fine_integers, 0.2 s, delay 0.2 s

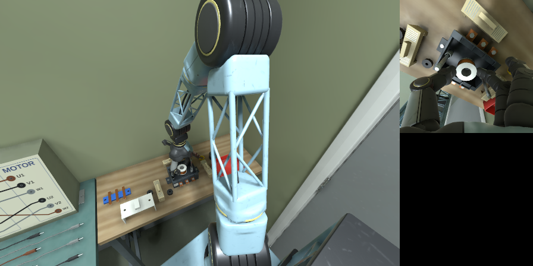R 509 -98 923, 0 0 -100, 36 -93 0, 40, tips 0 -33 175, 30 94 176, 0 30 177, -30 108 171. Camera 8 153 1647, 61 -44 -66, -59 -81 0
50859,-9844,92299,-30882,-5718,-66,4043,0,-3326,17525,3034,9393,17604,0,3046,17732,-3034,10754,17060

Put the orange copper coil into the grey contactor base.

50842,-9883,91817,-30890,-5719,-71,2545,0,-905,16740,3034,9402,17596,0,-463,16335,-3034,10722,17081
